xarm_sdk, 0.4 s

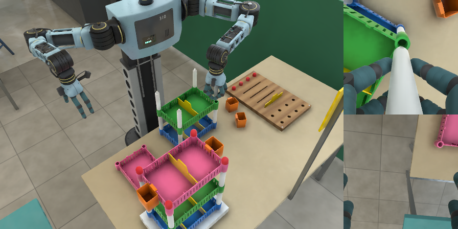R 233 -451 324, 0 0 -100, 98 22 0, 112, tips 19 -66 131, 19 66 131, -19 66 131, -19 -66 131. L 439 98 232, 3 0 -100, 80 59 3, 14, tips 18 16 131, 19 -15 130, -19 -6 127, -19 6 127. Base. Camera 1152 -543 1144, -59 34 -74, 54 84 -5
right.set_servo_cartesian([232.5, -451.0, 323.9, 179.9, -0.1, 102.5])
right.set_gripper_position(850)
right.move_thumb(18.6, -65.9, 131.1)
right.move_index(18.6, 65.7, 131.2)
right.move_middle(-18.6, 65.7, 131.2)
right.move_ring(-18.6, -65.7, 131.2)
left.set_servo_cartesian([439.0, 97.7, 232.0, 178.5, 1.0, 126.5])
left.set_gripper_position(107)
left.move_thumb(17.8, 15.6, 131.0)
left.move_index(18.6, -14.6, 130.4)
left.move_middle(-18.6, -6.2, 127.4)
left.move_ring(-18.6, 6.3, 127.5)
base.move(0.0, 0.0, 0.0)

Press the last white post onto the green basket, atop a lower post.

right.set_servo_cartesian([232.4, -450.5, 324.1, 179.9, 0.0, 102.5])
left.set_servo_cartesian([439.6, 98.5, 230.8, 178.5, 1.4, 126.6])
left.set_gripper_position(0)
left.move_thumb(17.6, 4.6, 127.0)
left.move_index(21.6, 1.4, 123.4)
left.move_middle(-18.6, -0.8, 124.7)
left.move_ring(-18.6, 1.0, 124.8)
base.move(0.1, 0.0, 0.0)
